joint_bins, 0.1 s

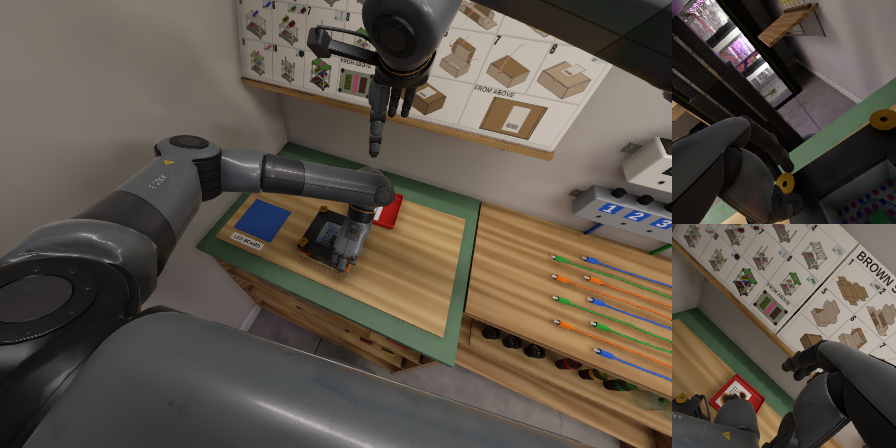R joints 96 44 -62 101 -111 94 -106, 503 47 454, 0 0 -100, 100 0 0, 96, tips 17 -13 122, 29 106 123, 6 107 125, -18 107 121. L joints 64 38 -81 96 104 -92 -118, 413 82 105, 0 1 -100, 99 -11 0, 24, tips 17 -26 124, 25 -65 124, 6 -67 125, -14 -43 57. Torso joints 769. Base. Head 16 56. Camera 119 19 712, 54 15 -83, 28 -96 0

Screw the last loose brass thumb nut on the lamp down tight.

128 128 128 128 128 128 128 255 128 128 128 128 128 128 128 128 128 128 128 128 121 139 134 135 132 146 157 93 128 128 128 128 127 129 128 126 128 128 128 131 128 128 128 128 128 128
